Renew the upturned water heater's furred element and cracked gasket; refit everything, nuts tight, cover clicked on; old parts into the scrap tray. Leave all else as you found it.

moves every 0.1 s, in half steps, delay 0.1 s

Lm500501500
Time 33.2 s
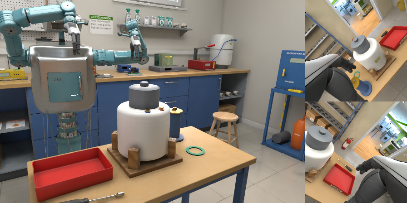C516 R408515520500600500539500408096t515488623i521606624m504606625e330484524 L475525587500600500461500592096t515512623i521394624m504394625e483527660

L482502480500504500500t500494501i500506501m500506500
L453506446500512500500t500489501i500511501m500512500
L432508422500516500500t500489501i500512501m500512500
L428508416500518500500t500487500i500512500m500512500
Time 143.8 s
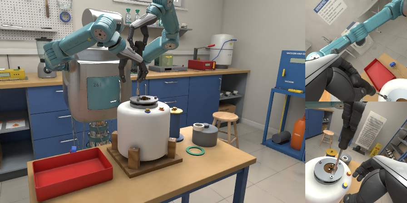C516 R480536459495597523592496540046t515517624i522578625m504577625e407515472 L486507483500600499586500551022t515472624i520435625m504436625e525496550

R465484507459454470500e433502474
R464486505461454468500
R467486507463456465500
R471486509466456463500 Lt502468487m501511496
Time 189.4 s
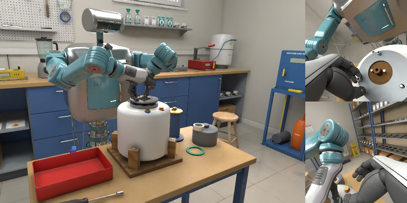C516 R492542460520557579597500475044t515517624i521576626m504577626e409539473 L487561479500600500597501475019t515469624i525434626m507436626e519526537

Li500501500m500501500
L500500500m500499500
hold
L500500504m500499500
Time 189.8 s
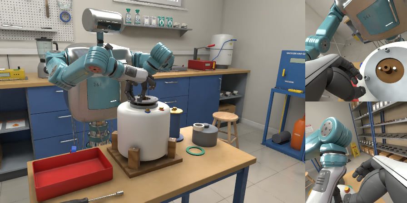C516 R492542460520557579597500475044t515517624i521576626m504577626e409539473 L485561477500600500597500475016t515469624i524438625m506438625e516526535

L502500522
L506500540500492500500
L511502531500452500500e580512563
L511500513500418500500t500498500i500503500m500503500
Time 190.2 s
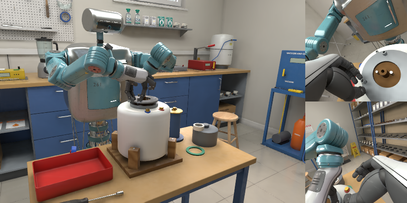C516 R492542459520557580597500475044t515517624i521576626m504577626e409539473 L486561481500600500597500477016t515469624i524438626m506437625e521527539

L506500503500436502500t500496500i500506500m500505500
L500498502500474502500t500496500
L498500500500494502500t500496500i500506500m500505500
L500500498t500496500i500506500m500505500
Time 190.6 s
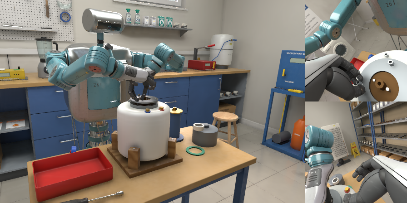C516 R492542460520557579597500475044t515517624i521576626m504577626e409539473 L487561483500600500598500518009t515466624i524442626m506441625e533528549

Lt500496500i500506500m500505500
Lt500496500m500500499
Lt500496500m500499499
Lt500498499i499505498m500503498
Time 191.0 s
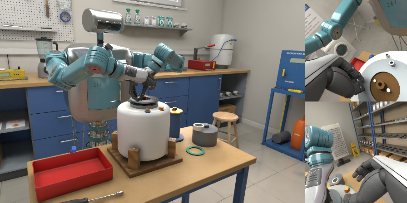C516 R492542459520557579597500475044t515517624i521576626m504577626e409539473 L487561483500600500598500518002t516463624i525446627m506445626e533529549

Lt501494498i498506498m500506499
L500500500500494500500t501495498m500507498
L502500500500458498500m500505498
L502498502500426498500
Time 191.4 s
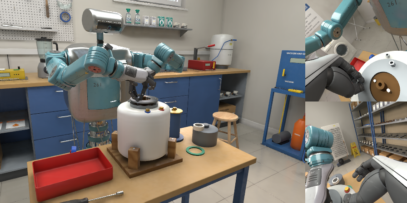C516 R492542459520557580597500475044t515517624i521576626m504577626e409539473 L487561483500600500598500520000t515462624i525448626m507445626e533529549

L502488502500440500500t500494498
L502480502t500493497i498506497e512480519
L500484500t501492497m499505498
Li498505498
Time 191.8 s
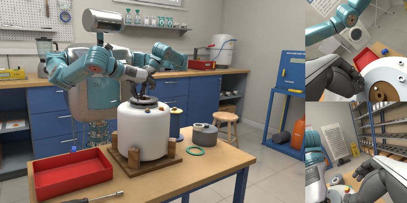C516 R492542460520557579597500475044t515517624i521576626m504577626e409539473 L487559483500600500585500553000t515462624i524448626m507446625e539526556

hold
hold
L491500535
L483500572
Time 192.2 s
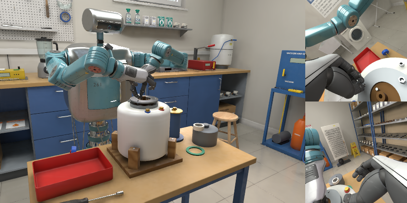C516 R492542459520557580597500475044t515517624i521576626m504577626e409539473 L487558483500600500585500553000t515462624i524448626m506446625e539525556

L481498592
L482500590
L480502586500498502500e528496562
L482506582
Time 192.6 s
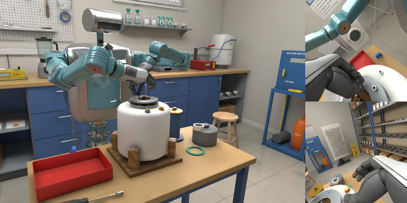C516 R492542460520557580597500475044t515517624i521576626m504577626e409539473 L484558500500600500585500553000t515462624i524448626m506446625e545526567

L486518566
L490536543
L496548518
L499548506
